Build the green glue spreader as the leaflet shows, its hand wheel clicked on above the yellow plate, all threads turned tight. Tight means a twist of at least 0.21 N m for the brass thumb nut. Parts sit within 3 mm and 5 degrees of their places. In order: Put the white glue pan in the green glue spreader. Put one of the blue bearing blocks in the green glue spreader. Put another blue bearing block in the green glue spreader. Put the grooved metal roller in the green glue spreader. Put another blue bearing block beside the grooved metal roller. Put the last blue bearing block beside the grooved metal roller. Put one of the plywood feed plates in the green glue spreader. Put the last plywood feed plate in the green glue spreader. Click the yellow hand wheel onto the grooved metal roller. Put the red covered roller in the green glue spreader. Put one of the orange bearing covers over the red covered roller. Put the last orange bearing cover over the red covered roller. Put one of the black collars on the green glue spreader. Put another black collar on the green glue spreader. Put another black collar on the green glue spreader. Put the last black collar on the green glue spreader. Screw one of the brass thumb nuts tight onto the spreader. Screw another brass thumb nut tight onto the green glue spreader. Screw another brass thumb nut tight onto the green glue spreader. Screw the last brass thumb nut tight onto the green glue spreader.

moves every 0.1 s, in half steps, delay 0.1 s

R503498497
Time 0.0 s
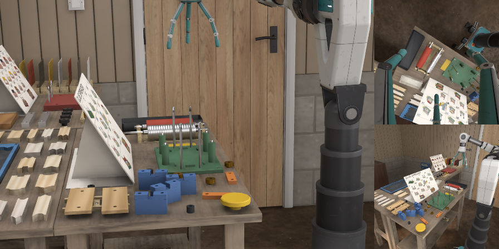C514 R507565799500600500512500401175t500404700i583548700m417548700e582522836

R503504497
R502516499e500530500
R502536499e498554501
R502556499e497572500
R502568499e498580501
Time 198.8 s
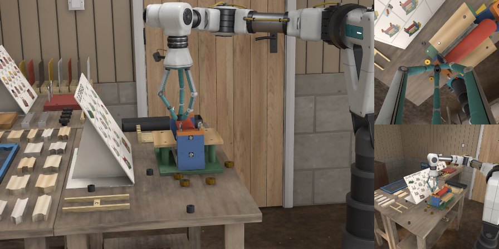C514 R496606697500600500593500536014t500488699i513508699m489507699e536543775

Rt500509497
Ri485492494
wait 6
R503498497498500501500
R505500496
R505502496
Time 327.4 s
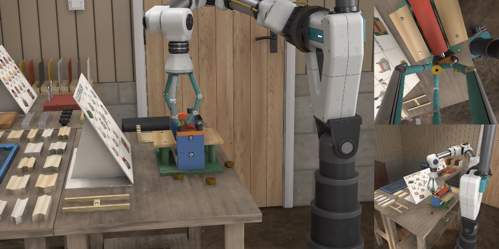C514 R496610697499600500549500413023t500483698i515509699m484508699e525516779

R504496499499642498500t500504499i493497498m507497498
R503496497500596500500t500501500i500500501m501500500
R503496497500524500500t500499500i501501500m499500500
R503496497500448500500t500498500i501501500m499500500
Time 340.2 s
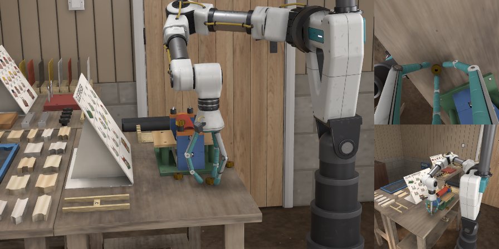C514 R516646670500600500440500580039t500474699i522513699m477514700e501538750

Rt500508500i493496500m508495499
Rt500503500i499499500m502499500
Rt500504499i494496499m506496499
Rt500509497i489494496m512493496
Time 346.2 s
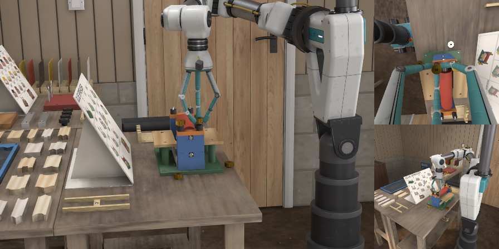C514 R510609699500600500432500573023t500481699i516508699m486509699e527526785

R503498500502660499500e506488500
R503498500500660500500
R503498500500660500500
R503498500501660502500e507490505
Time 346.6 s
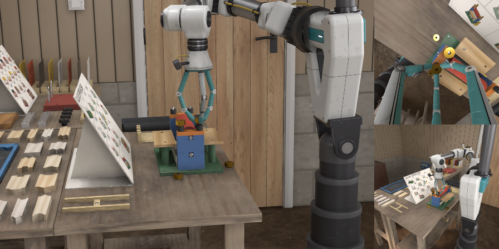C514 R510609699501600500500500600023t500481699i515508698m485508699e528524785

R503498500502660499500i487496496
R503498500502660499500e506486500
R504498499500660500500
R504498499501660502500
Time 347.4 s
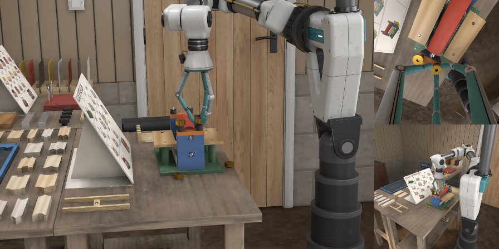C514 R510609699500600500599500487023t500482699i515509698m484509699e528520784

R503498500500660500500i489495496m513491495e507484499
R503498497500660500500
R503496497500660500500
R502498499500652500500t500506498i491496497m510493496e506488500
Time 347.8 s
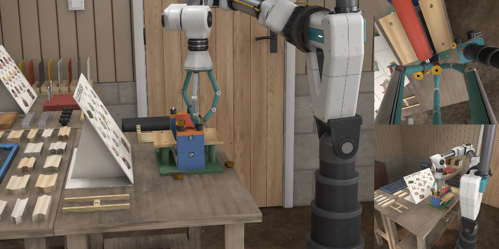C514 R510609699500600500547500412023t500482699i515509698m484510699e529518784

R502500499500614500500t500502499i497499499m503498499
R500502497500562500500t500499500i500501500m499500500
R502502496500482500500t500498500i500501500m498500500
R500500497500414500500t500498500i501501500m498500500
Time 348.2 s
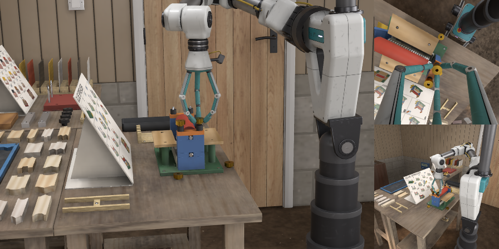C514 R510609699500600500502500400025t500481699i516509699m483511699e529516783

R500500497500366500500t500498500i501501500m498501500e502516509
R502498499500344500500
R503498497500336500500
R503498497500334500500e502518509
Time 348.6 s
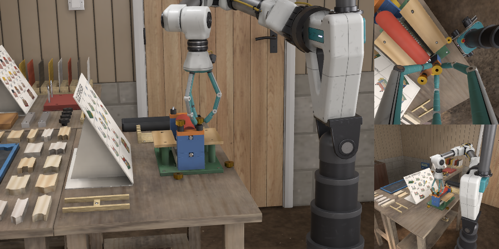C514 R510609699500600500563500422030t500479699i518511699m481511699e528519784

R503498497500334500500i501500500m499500500
R503498497500334500500t500499500
R503498497500334500500t500498501i502501501e502516509
R502498499500332500500
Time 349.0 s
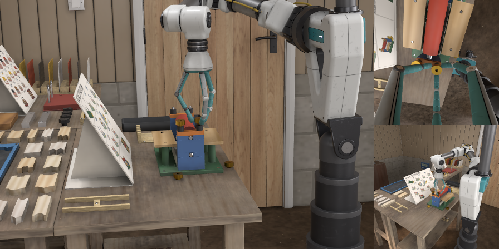C514 R510609699501600500600499500031t500478699i518511699m480511699e528521784

R502498499500332500500
R503498497500332500500e502514509
R502498499498334501500
R502498499498334501500
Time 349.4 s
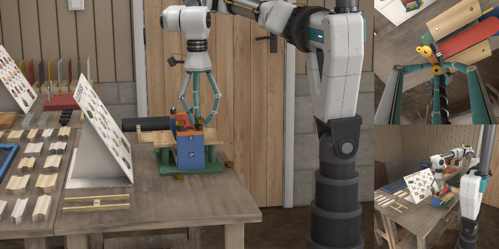C514 R510610699501600500563499578033t500477700i520512700m480511699e527523784

R503498497500334500500e504512510
R503498497500332500500
R503498497500332500500
R503498497500332500500e504512507
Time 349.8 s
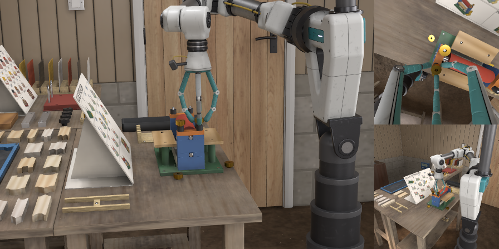C514 R510609699501600500479500598033t500477700i520512700m480511699e527525784

R502498499500332500500
R502496499500332500500
R503498497500334500500e505510509
R503498497500334500500
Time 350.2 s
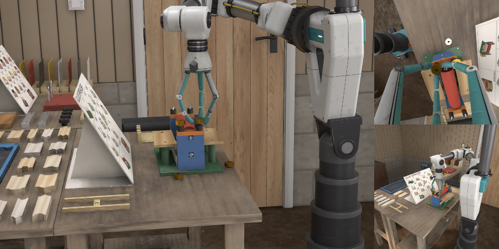C514 R510609699500600501411500545033t500477700i520512700m480511699e526527785

R503498497500334500500
R503498497500332500500e504516507
R502498499500332500500
R502498499500340500500t500503500i497498500m502499500e506512510
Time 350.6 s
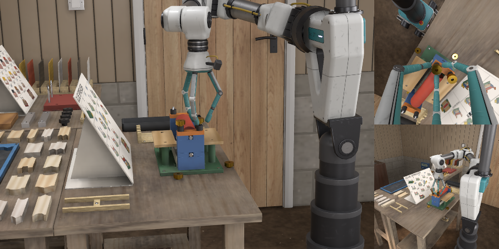C514 R510610699500600500409500459033t500477700i520512700m480511699e526528785

R502498499500380500500t500505500i495497500m504498500
R502498499500428500500t500505500m504498500
R502498499500468500500t500505500i496498500m504498500
R502498499500488500500t500503499i496497498m503499499
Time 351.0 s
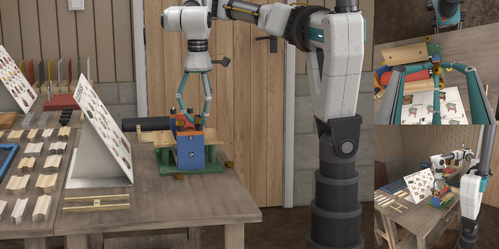C514 R510609699500600500449500414026t500481700i516510700m483510700e526529785

Rt500506497i491493496m508496497
Rt500510496i486490494m513493495
Ri485490494m514493495
hold
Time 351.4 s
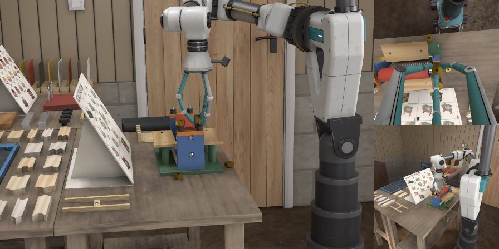C514 R510610699500600500452500412022t500483699i515510699m484508699e527529785

R503496497500508500500t500508498i488491496m511496497
R503496497500550500500t500506499i490492497m509497498
R503496497500598500500e507496505
R503496497500638500500i490493496
R503498497500656500500t500507498i489494496m508496497e507490502
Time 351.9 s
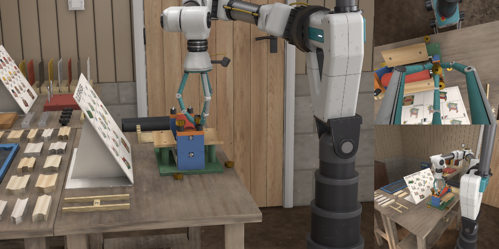C514 R510610699500600500429500429023t500482699i516509700m485509699e527529785

R503498497500664500500
R503498497500666500500e507490502
R503496497500668500500t500509497i486493495m509495496
R503496497500668500500t500510497i485493495m511494496e507492502
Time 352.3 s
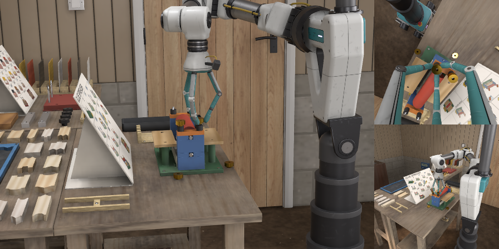C514 R510610699500600500400500508023t500482699i516509700m485509699e527527785

R500496497500668500500m511493496
R500496497500666500500t500510497i485492494e508488503
R500496497500666500500m512494496
R502496499502668499500
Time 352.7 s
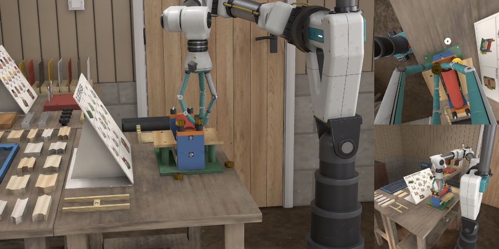C514 R510610699501600500443500582022t500482699i515509699m485508699e527525785

R502496499502668499500e507490502
R502496499500668500500
R502496499501668502500
R502496499501668502500e508488503
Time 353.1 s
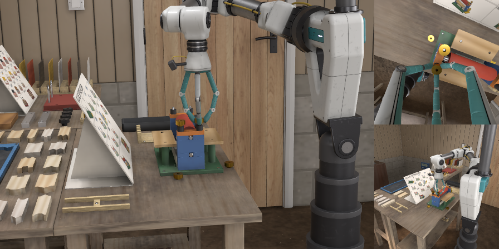C514 R510610699501600500539500592022t500482699i515509699m485509699e527524784

R502496499500668500500
R502496499500666500500
R503496500500666500500e510490505
R503496500502668499500
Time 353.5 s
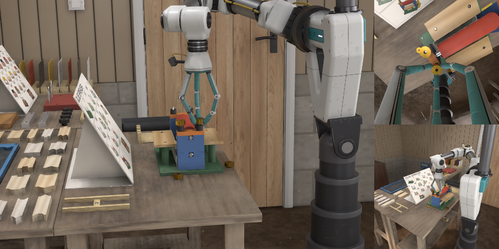C514 R510610698500600499593500538022t500483699i515509699m485509699e528522784

R503496500502668499500e507484499
R503496500502668499500
R503496500500668500500
R504496499500668500500e508484501
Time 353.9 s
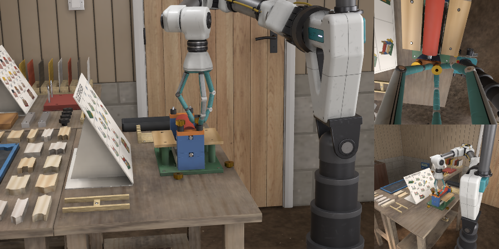C514 R510610699500600500588500452022t500483699i515510699m484509699e528519784

R504496499500668500500
R503496497500660500500t500507498i490493497m510495497
R503496497500620500500t500502499i496498499m503498499
R503496497500564500500t500499500i500501500m499500500
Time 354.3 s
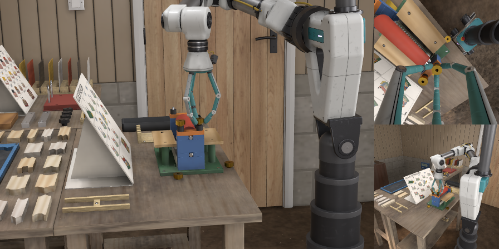C514 R510610699500600500519500402023t500483699i516509700m485509699e529517783

R503496497500484500500t500499500i501501500m499501500
R503498497500414500500t500498500i501501500m498501500e504510507
R502498499500366500500t500498500i502501500m498501500
R502498499500344500500t500497500m498501500
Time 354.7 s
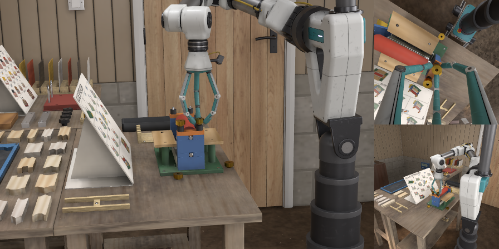C514 R510610699500600500525500403028t500480699i517511700m482510699e528518783

R502498499500336500500t500498500e502518509
R502498499501334502500i501501500
R503498497501334502500t500499500
R503498497500334500500e502516509
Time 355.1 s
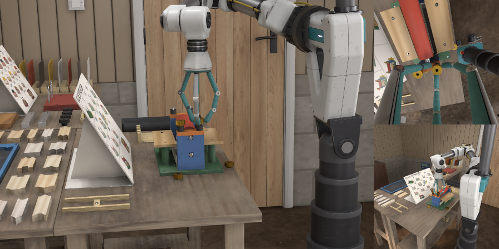C514 R510610699500600500590500457032t500478699i519512700m481511700e528520784

R503498497500332500500i501500499
R502498499500332500500m499501500
R503498497498332501500e505516509
R502498499498334501500
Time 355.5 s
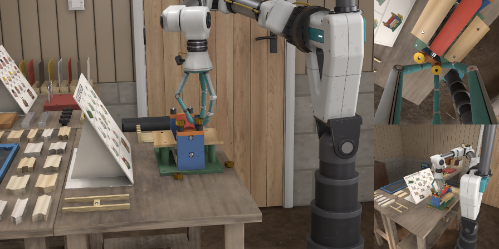C514 R510610699501600500590499543033t500477699i520512699m480512700e527522784

R502498499498334501500
R503498497500332500500e502514509
R503498497500332500500
R503498497501332502500e501510504
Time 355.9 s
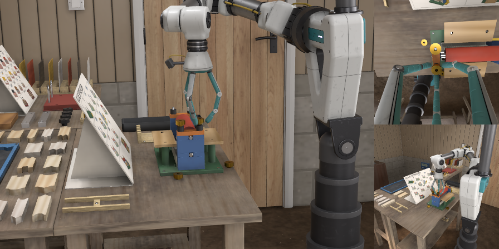C514 R510610699501600500524500597034t500477699i520512699m480512700e527524784

R503498497500332500500
R503498500500334500500e504514507
R502498499500334500500
R502498499500334500500e505510509
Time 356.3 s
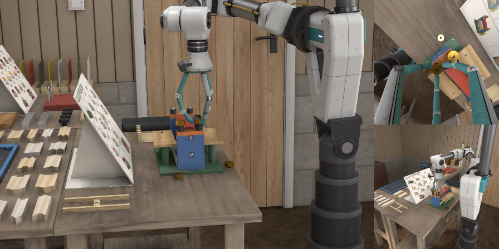C514 R510610699501600500439500579034t500477699i520512699m480512700e527526784

R503498497500332500500
R503498497500332500500
R503496497500332500500e505512509
R503498497500332500500
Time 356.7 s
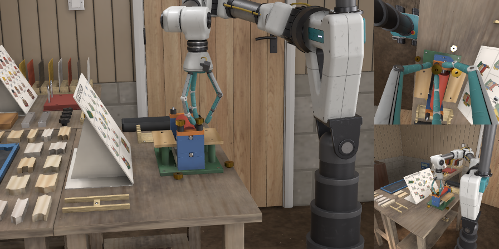C514 R510610699500600501400500502034t500477699i520512699m480512700e526528785

R502498499500332500500e505508506
R502498499500340500500t500502500i499499500m502498500
R502498499500380500500t500504500i497498500m504497500
R502498499500428500500t500504500m504497500
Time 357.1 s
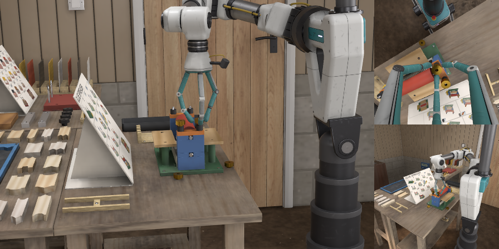C514 R510610699500600500434500425032t500478699i520511699m481511700e526529785

Rt500504500i497498500m505498500
Rt500504501i497498501m501500500
R503498497t500501500i499499500m503499499
Rt500504498i493496497m508496497
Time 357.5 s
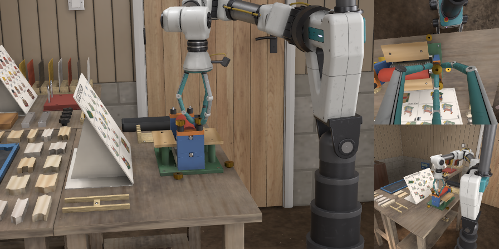C514 R510610699500600500452500412025t500482700i517510700m483509700e526529785

Rt500507497i491494496m512494496
Rm511495497
R503498497500508500500t500506498m510495497
R503496497500548500500
R503498497500596500500e507496505
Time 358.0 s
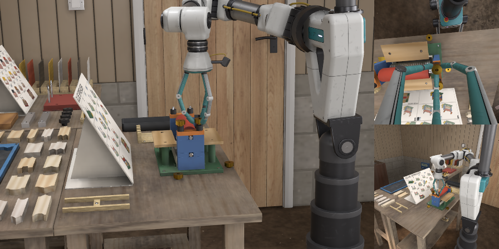C514 R510610699500600500450500413023t500483699i516510699m484509699e526529785

R503496497500636500500
R503496497500656500500e508488503
R503496497500664500500
R503498497500668500500t500508498i489496497m510493496
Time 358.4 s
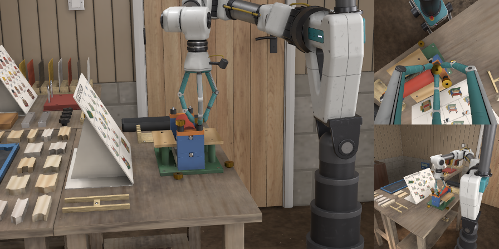C514 R510610699500600500407500464023t500482699i517509699m485509699e527527785

R503498497500668500500t500509497i487495496m511492496e507492502
R503496497500668500500t500510497i486495496m512491495
R502496496501668502500m513492495
R500496497501668502500e507492505
